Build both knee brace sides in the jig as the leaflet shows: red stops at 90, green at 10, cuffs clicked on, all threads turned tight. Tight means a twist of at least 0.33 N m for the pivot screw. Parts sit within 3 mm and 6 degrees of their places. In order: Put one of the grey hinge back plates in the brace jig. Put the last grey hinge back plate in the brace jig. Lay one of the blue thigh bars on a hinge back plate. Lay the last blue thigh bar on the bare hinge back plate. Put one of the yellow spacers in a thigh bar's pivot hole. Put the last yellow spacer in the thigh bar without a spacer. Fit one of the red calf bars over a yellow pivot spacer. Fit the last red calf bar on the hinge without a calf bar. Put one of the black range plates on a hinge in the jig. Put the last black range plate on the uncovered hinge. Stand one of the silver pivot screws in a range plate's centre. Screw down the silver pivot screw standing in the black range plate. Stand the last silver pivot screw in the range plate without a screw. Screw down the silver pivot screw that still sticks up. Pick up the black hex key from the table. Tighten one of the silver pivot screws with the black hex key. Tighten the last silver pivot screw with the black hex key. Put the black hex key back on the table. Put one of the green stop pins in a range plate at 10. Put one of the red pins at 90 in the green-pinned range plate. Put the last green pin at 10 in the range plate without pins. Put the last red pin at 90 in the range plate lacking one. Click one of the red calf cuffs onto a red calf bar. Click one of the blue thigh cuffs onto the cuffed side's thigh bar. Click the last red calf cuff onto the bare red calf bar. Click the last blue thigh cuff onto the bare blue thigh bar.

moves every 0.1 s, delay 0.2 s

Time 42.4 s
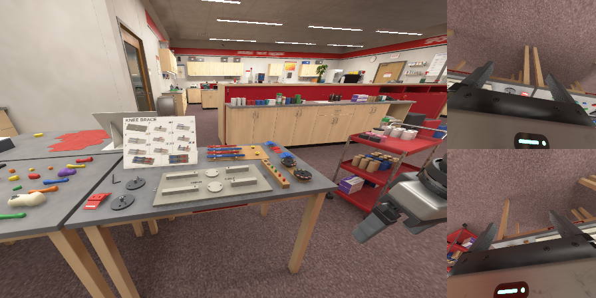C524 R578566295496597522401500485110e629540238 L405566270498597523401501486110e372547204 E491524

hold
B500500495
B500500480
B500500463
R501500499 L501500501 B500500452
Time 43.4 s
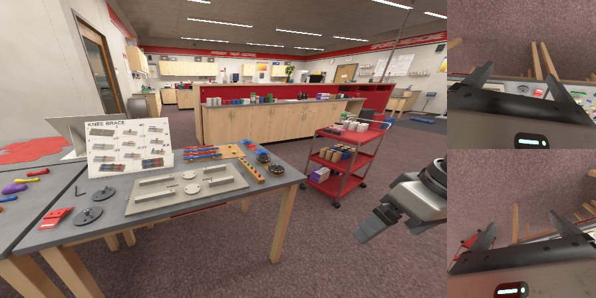C524 R578566295496597522401499485110e629540237 L405566270497597522401500486110e372546204 E491524

B521500501
B531500500
B539500500
B546500500
B553500500
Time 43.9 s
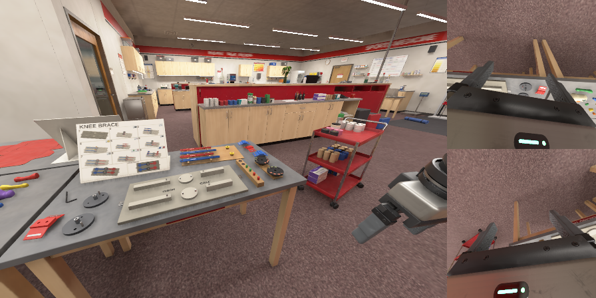C524 R578566295496597522401500485110e629540240 L405566270497597523401500486110e372547206 E491524

B559500500
B564500500
B566500500
B568500500
B569500500
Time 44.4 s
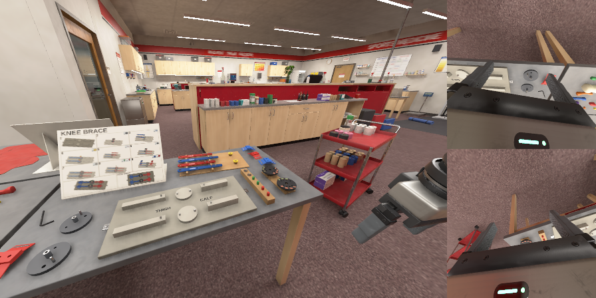C524 R578566295496597522401500485110e629540242 L405566270497597522401500486110e372547208 E491524

B568500501
B565500501
B562500500
B557500500
B551500500
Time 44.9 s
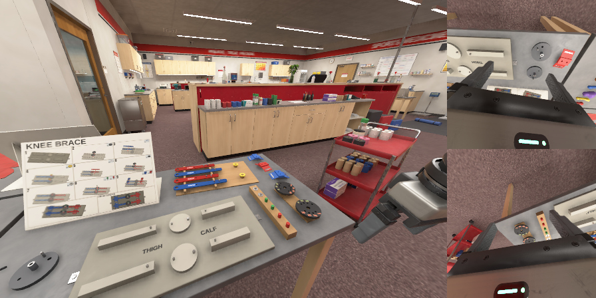C524 R578566295496598522401500485110e629540241 L405566270497597522401500486110e372547207 E491524

B544500500
B537500500
B528500500
B519500500
B510500500
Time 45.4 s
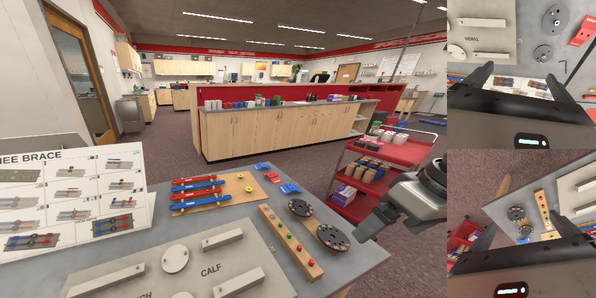C525 R578566295496598522401500485110e629540239 L405566270497597522401500486110e372546205 E491524

B504500506
B506500521
L500500499 B512501539
R499500502 B517501551
B518501553
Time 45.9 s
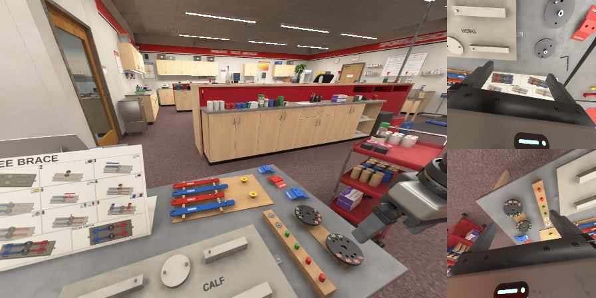C524 R578566295496597522401500485110e628540242 L405566270497597523401500486110e372547203 E491524

B515500546
B510500531
hold
R501500499
hold
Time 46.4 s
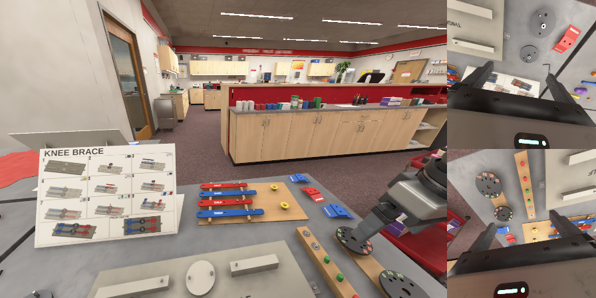C525 R578566295496598522401500485110e629540238 L405566270497597522401500486110e372547204 E491524

hold
L500500501
hold
hold
hold
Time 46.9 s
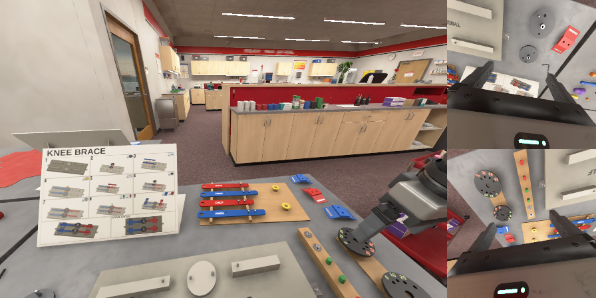C524 R578566295496597522401500485110e629540238 L405566270497597522401500486110e372546204 E491524

E505512
E514538
E525566
E531582
E529575
E519549
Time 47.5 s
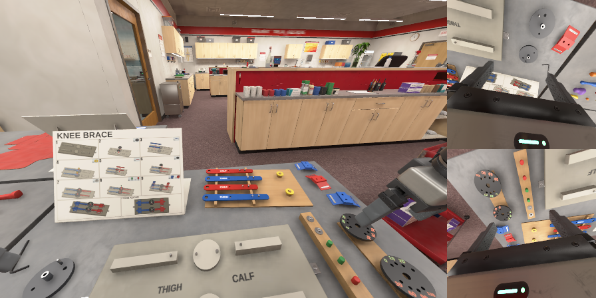C534 R583562291498597522400500492110e630535231 L408561277499597522400500492110e371542214 E495534

hold
hold
hold
hold
hold
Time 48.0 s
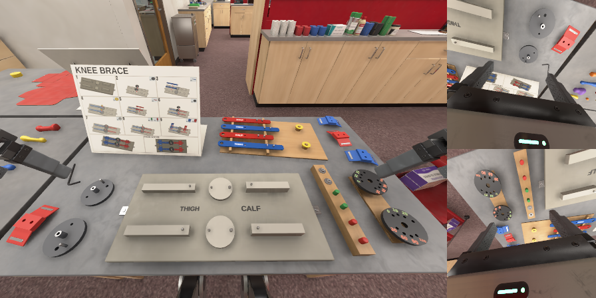C547 R588556287500597522400500500110e630530222 L413556287500597523400500500110e371537227 E500547

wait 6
L498506503499499500494
L496515506497498500500
L493528512495496499500
L490539517493493499500
L487547522490491499500
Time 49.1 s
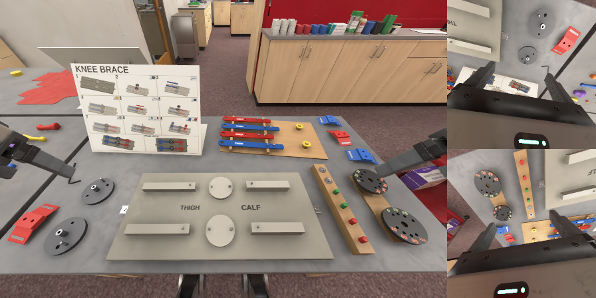C547 R588556287500597522400500500110e630530222 L411563290500598518400501497104e371536227 E500547

L485549526489490499500
L487545522491491500500
L490537516494494500500
L495527509497497500500
L498518504499498500500
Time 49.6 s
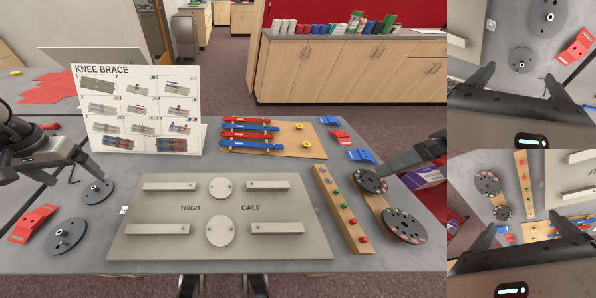C547 R588556287500597522400500500110e630530222 L405587301500600501402500482104e370527237 E500547

L500508502
L500502501
hold
hold
hold
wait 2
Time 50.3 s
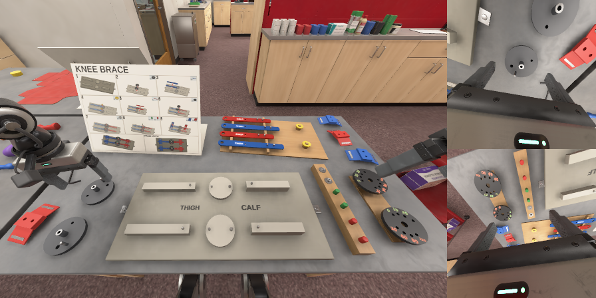C547 R588556287500597522400500500110e630530222 L404592302500600500402500480104e371526239 E500547

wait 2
L500503500
L500508500
L499514500
L499519500500501500500
L500522501
Re499500500 L500521501e501504505
L500516500e499505503
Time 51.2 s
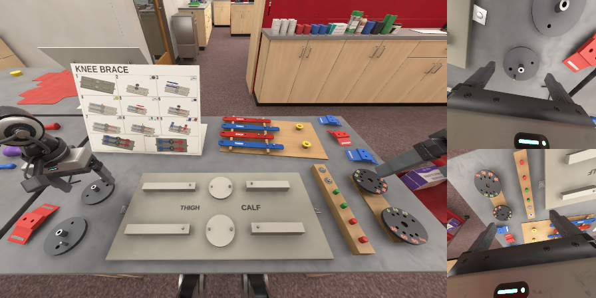C547 R588556287500597522400500500110e630530222 L404599302500600500402500481104e371526241 E500547

L500510500e499503502
L500504500e499500501
Le499500500
hold
hold
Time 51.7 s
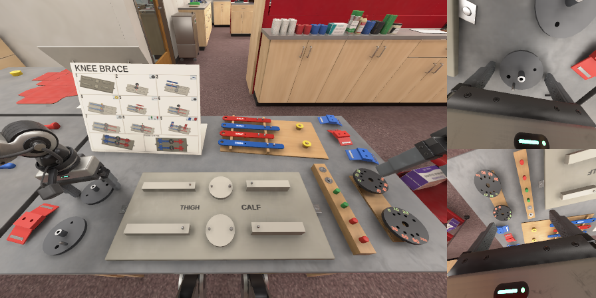C547 R588556287500597522400500500110e630529222 L404604303500600500402500481104e371527242 E500547

hold
L500500500500500500460
L500500500500500500460
L500500500500500500460
L500500500500500500490
L500500500500500500490
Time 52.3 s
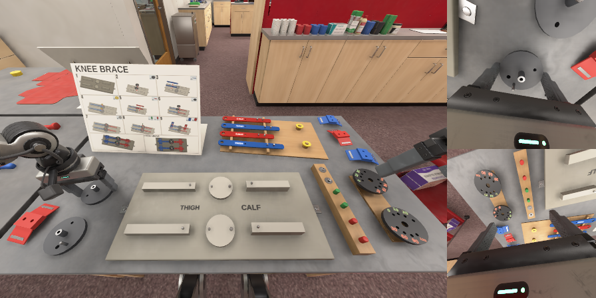C547 R588556287500597522400500500110e630529222 L404605303500600500402500481085e371527242 E500547

L500500500500500500490
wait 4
L500498500
L500493500
L500483500
L502472500
L509463500500502500500
L519460500500504500500
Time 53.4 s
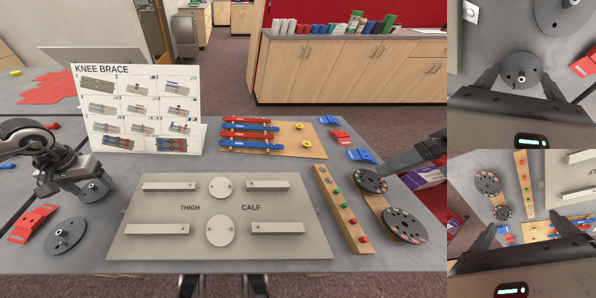C547 R588556287500597522400500500110e630529222 L404599303500600500402500481085e371527240 E500547

L537473501499508500500
L554488501499512500500
L563497501500514500500
L565499500500514500500
L565500500500514499500
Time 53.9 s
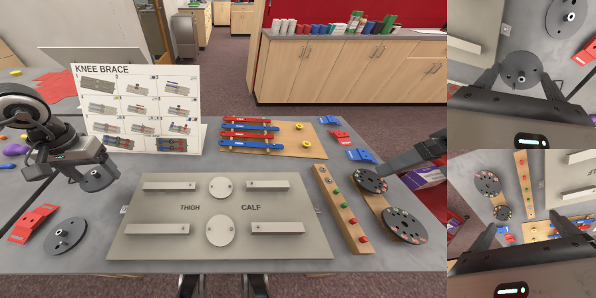C547 R588556287500597522400500500110e630529222 L423586303499600500400499495085e374521254 E500547

L566500501500515499500e535483556
L567500500500515499500e543483555
L567500501500514499500
L566501501500514499500
L566501501500515499500
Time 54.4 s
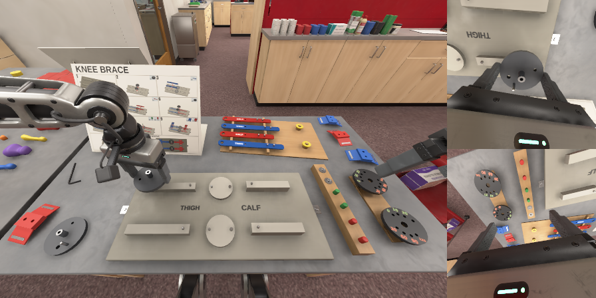C547 R588556287500598522400500500110e630529222 L459586303499600500403499523085e395513284 E500547

L565501501500514499500e560499534
L561504501500513499500e558500526
L547513501501510499500
L530521501501507499500
L514521501
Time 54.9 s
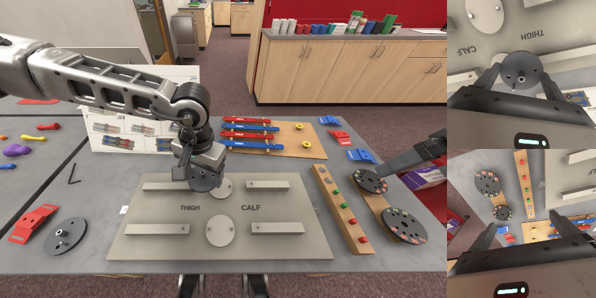C547 R588556287500598522400500500110e630529222 L492587302499600499412499547085e425513301 E500547

L505516501500501499500
L502509501
hold
hold
hold
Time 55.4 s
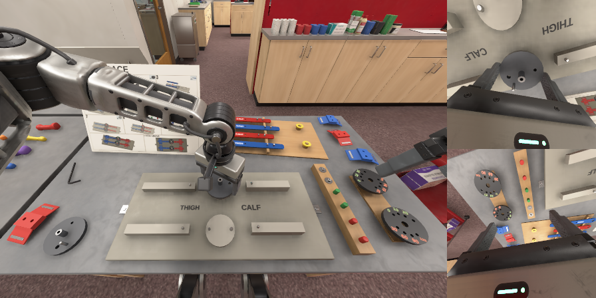C547 R588556287500597522400500500110e630529222 L498595303500600500414500551085e430518303 E500547

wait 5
L500501501
L500503501500499500500
L500503501
L500502500
L500502500
L500503500
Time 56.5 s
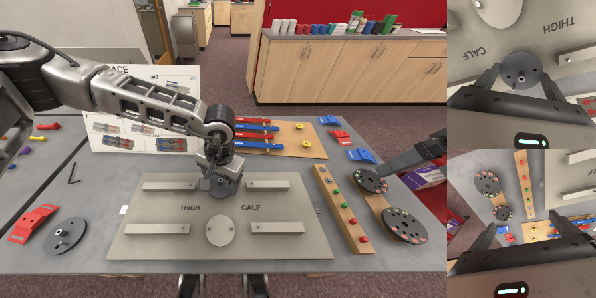C547 R588556287500597522400500500110e630529222 L498596303500600500413500550085e430518303 E500547

L500502500
hold
hold
L500502500
L500505500
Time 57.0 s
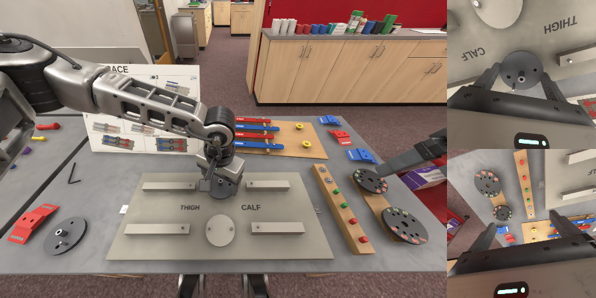C547 R588556287500597522400500500110e630529222 L498597303500600500413500550085e430519303 E500547

hold
hold
hold
L500500500500500500511
hold
hold
